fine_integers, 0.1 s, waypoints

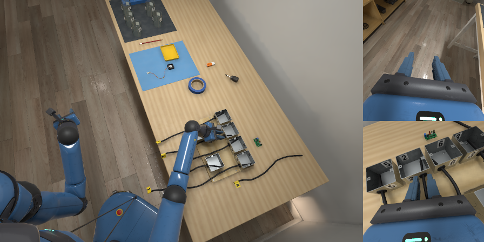R 740 -191 51, 47 -62 -62, -78 -63 4, 22. L 378 506 162, 35 74 -57, 91 -42 0, 48. Base. Camera 278 -146 1048, 38 17 -91, 51 -86 6
74049,-19108,5127,22799,-10678,10709,2169,37758,50569,16158,-20348,-13001,-10653,4833,0,0,0

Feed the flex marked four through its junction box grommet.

74149,-19278,5967,22854,-10492,10799,2169,37736,50569,16217,-20515,-12866,-10625,4833,-30,-52,0
